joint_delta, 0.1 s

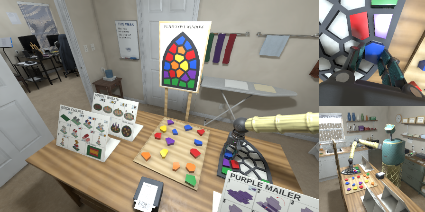R joints 121 56 27 104 -79 -52 -113, 679 -457 911, 0 1 -100, 54 84 1, 45. Torso joints 759. Base. Head 0 33. Camera 139 -2 1627, 83 0 -55, 0 -100 0

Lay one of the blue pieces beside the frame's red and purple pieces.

R497499500500499503497489 B500500500 E501500
